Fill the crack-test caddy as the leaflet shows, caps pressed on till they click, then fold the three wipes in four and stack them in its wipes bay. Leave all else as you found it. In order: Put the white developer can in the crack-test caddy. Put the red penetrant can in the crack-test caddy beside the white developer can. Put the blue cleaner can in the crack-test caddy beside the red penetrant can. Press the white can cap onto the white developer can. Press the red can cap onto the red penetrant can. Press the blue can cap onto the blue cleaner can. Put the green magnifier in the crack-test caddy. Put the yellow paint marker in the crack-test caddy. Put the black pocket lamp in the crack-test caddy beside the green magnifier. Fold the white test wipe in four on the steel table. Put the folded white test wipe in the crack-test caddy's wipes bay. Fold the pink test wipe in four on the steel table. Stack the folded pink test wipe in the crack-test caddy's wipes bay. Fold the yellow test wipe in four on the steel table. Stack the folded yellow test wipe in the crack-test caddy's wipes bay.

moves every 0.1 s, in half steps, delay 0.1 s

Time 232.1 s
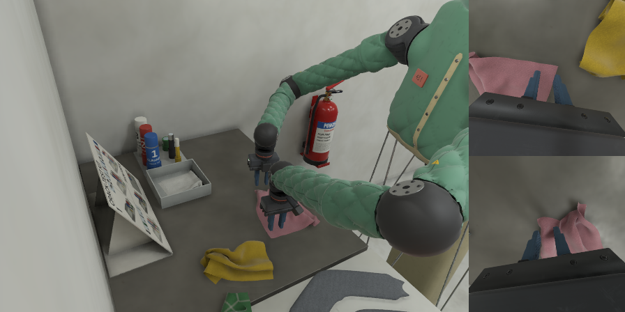C533 R529701510500600500598500518027e572646628 L538704455500600500405500468027e574589349

R498530502500508500500 L502522498
R496538503500510502500 L502526498
R498536500500508502500 L502524500
R502530500 L502520500
R504520499 L502514500
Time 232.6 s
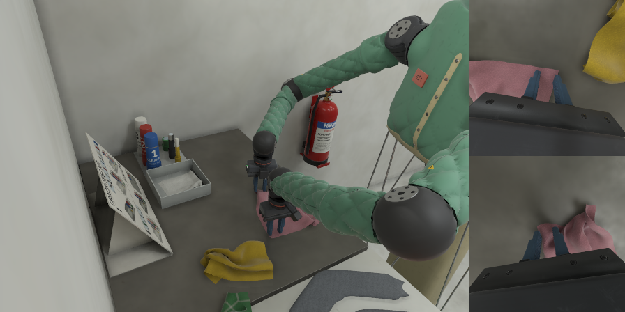C533 R528710510500600500599500512024e574649628 L537711455500600500405500468027e573594350

R504514499 L504510497
R502504498 L504506497500500500497e494502509
L504506497500500500496
hold
L502504500500500500503
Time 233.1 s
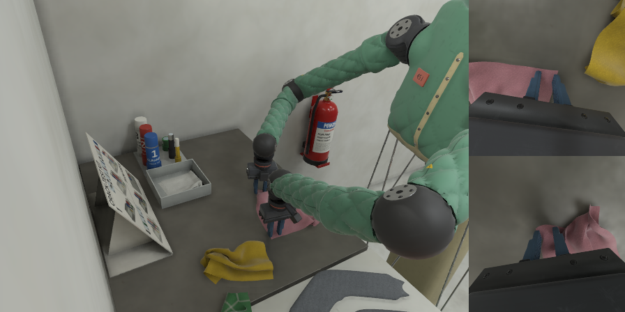C533 R529711510500600500599500512024e574650627 L538711454500600500405500468023e573593351

hold
hold
hold
R502504500500500500495 L504506499500500500495
hold
hold
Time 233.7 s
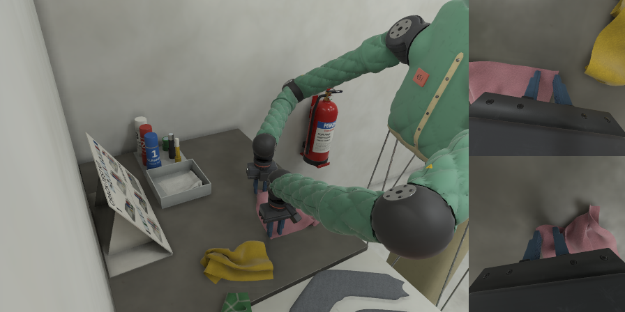C533 R528711510500600500599500512024e574650627 L538711454500600500405500468022e573593351

hold
R502504500500500500497 L502504500500500500497
hold
R502504500500500500497 L504506499500500500497
hold
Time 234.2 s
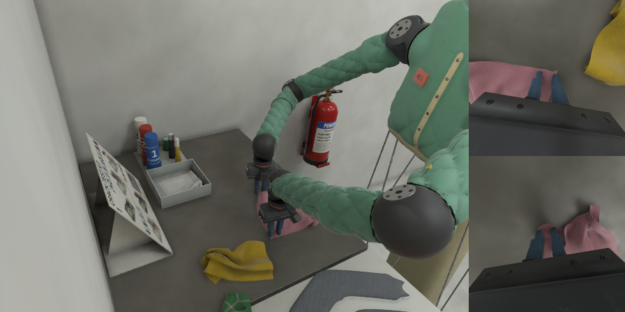C533 R528711510500600500599500512014e574650627 L537711454500600500405500468017e573593351

R502504500500500500497 L504504497500500500496
hold
R504504499500500500497 L504506499500500500497
hold
R502504500500500500497 L504504499500500500497
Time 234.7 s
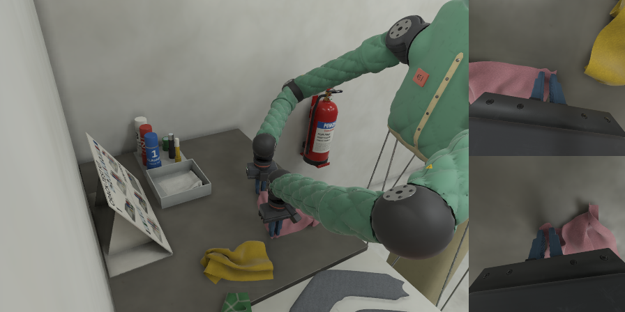C533 R528711510500600500599500512010e574650627 L537711454500600500405500468011e573593351

hold
L504506499500500500497
hold
R502504500500500500497 L504506499500500500508
R502504500500500500504
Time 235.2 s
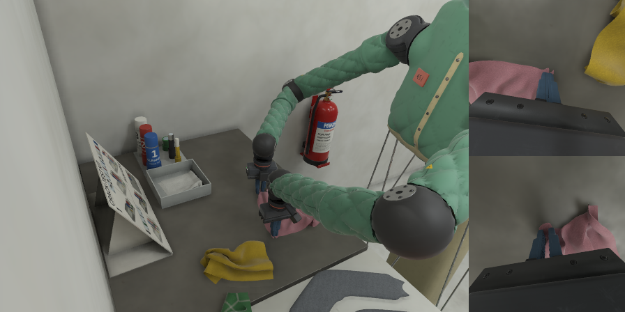C533 R528711510500600500599500512008e574650627 L537711454500600500405500468003e573593351

hold
hold
R502504500500500500490 L504506499500500500497
hold
R502506500500500502497
L504506497500500500506
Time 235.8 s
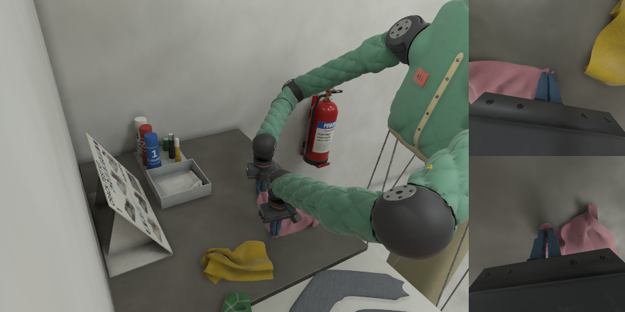C533 R528711510500600500599500512006e574650627 L537711454500600500405500468000e573593351

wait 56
L504504499
hold
R502504500
hold
hold
R498492500500498500500 L502492498
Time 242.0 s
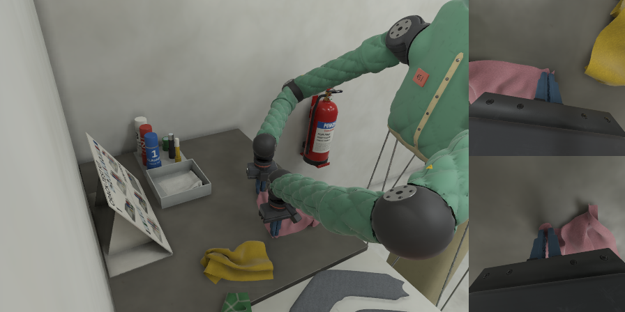C533 R528711510500600500599500512007e574650627 L537711454500600500405500468002e573593351

R491476498500494500500 L500476498
R483456495500492500500 L495452497500500500495
R476444494500490500500 L493436495
R465426489500486500500 L489426494500498500500e500456490
R454416485500480500500 L484418493500494500500
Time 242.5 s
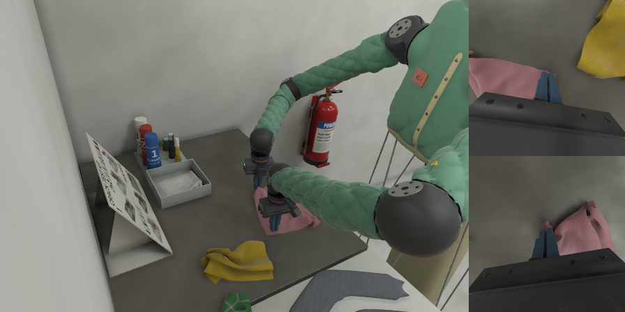C533 R524702509500600500598500518002e569645626 L536702454500600500405500468000e574586348

R446412482500478500500 L482414491500492500500
R443414481500480500500 L484416489500492500500
R443408479500482500500 L482412489500492500500
R447408480500482500500e466480474 L482412489500490500500e503454493
R454408483500482500500e451458467 L484410493500490500500e503452495
